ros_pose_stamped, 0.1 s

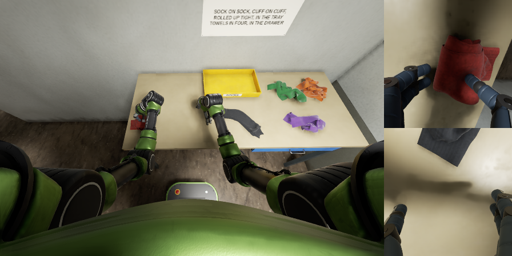R 604 -72 877, 0 0 -100, -86 -51 0, 126, tips 0 -75 145, 12 74 147, -12 74 147. L 568 316 864, -2 20 -98, -8 98 20, 53, tips 0 35 146, 12 -35 146, -12 -34 147. Base. Head 0 63. Camera 98 0 1674, 45 0 -89, 0 -100 0
right_pose: {position: {x: 0.6039, y: -0.0723, z: 0.8773}, orientation: {x: -0.870, y: 0.493, z: 0.000, w: 0.001}}
right_gripper: {position: 0.1261}
right_thumb: {thumb_x: 0.0000, thumb_y: -0.0749, thumb_z: 0.1453}
right_index: {index_x: 0.0115, index_y: 0.0743, index_z: 0.1466}
right_middle: {middle_x: -0.0115, middle_y: 0.0741, middle_z: 0.1465}
left_pose: {position: {x: 0.5682, y: 0.3159, z: 0.8638}, orientation: {x: 0.042, y: -0.994, z: -0.102, w: 0.005}}
left_gripper: {position: 0.0526}
left_thumb: {thumb_x: 0.0000, thumb_y: 0.0353, thumb_z: 0.1457}
left_index: {index_x: 0.0115, index_y: -0.0345, index_z: 0.1464}
left_middle: {middle_x: -0.0115, middle_y: -0.0342, middle_z: 0.1465}
base: {forward: 0.0000, left: 0.0000, turn_left: 0.000}
head: {pan: 0.000, tilt: 1.100}

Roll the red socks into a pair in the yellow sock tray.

right_pose: {position: {x: 0.6038, y: -0.0722, z: 0.8773}, orientation: {x: -0.870, y: 0.493, z: 0.000, w: 0.001}}
right_thumb: {thumb_x: 0.0000, thumb_y: -0.0751, thumb_z: 0.1457}
right_index: {index_x: 0.0115, index_y: 0.0742, index_z: 0.1466}
right_middle: {middle_x: -0.0115, middle_y: 0.0742, middle_z: 0.1464}
left_pose: {position: {x: 0.5681, y: 0.3155, z: 0.8500}, orientation: {x: 0.042, y: -0.992, z: -0.119, w: 0.005}}
left_gripper: {position: 0.0528}
left_index: {index_x: 0.0115, index_y: -0.0342, index_z: 0.1471}
left_middle: {middle_x: -0.0115, middle_y: -0.0351, middle_z: 0.1465}
base: {forward: -0.0002, left: 0.0001, turn_left: 0.000}
head: {pan: 0.001, tilt: 1.099}
